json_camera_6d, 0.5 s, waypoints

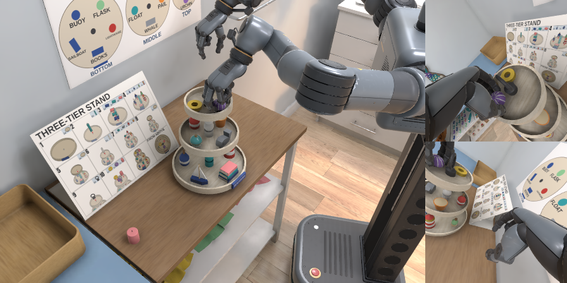R -9 -305 1315, 0 73 68, -88 32 -34, 27, tips 17 16 123, 26 76 125, 6 44 74, -13 40 66. L 18 -112 1111, 0 73 68, 79 -42 45, 32, tips 17 -22 124, 26 -69 125, 6 -70 125, -14 -43 56. Base. Camera 970, 0 -74 -68
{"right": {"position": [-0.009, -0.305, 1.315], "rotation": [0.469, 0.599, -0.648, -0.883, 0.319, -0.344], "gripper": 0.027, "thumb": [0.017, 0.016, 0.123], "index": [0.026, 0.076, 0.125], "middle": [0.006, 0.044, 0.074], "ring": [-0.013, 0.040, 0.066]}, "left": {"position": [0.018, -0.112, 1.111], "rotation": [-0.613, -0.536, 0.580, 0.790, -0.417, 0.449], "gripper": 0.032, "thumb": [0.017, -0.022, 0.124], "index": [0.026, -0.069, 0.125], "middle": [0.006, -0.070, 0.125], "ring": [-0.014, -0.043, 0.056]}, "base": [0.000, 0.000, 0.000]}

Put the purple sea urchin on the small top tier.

{"right": {"position": [-0.009, -0.305, 1.315], "rotation": [0.470, 0.600, -0.648, -0.883, 0.319, -0.344], "gripper": 0.027, "thumb": [0.016, 0.016, 0.123], "index": [0.026, 0.076, 0.125], "middle": [0.006, 0.044, 0.075], "ring": [-0.013, 0.040, 0.066]}, "left": {"position": [0.018, -0.108, 1.116], "rotation": [-0.611, -0.538, 0.580, 0.791, -0.416, 0.448], "gripper": 0.037, "thumb": [0.017, -0.019, 0.124], "index": [0.026, -0.072, 0.125], "middle": [0.006, -0.073, 0.125], "ring": [-0.013, -0.042, 0.057]}, "base": [0.000, 0.000, 0.000]}
